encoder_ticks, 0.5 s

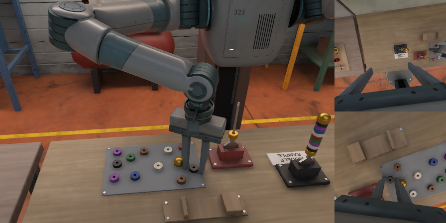R joints 103 52 -112 119 -89 76 -85, 522 -276 776, 0 0 -100, -49 -87 0, 34. L joints 122 28 -89 97 -59 102 -108, 533 111 1103, 0 0 -100, 0 -100 0, 128. Torso joints 550. Camera 1049 -417 1333, -81 10 -57, 13 99 0
3215,2641,779,3404,1036,2916,1079,34,3440,2368,1036,3147,1372,3211,820,128,550

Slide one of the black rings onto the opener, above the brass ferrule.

3224,2644,784,3409,1041,2921,1080,20,3440,2368,1036,3148,1372,3211,821,128,550
